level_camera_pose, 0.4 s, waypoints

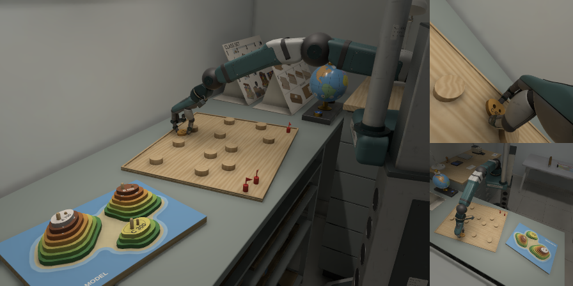R -106 518 1281, 1 100 5, -93 -1 36, 18, tips 15 23 124, 14 68 126, 7 45 63. Base. Camera 541, 1 40 91, 100 -3 0
R474629570501600505407499536018t500500500i500500500m500500500 B500500500

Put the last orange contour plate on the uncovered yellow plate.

R478619565502600504407500537003t500512498i502486497
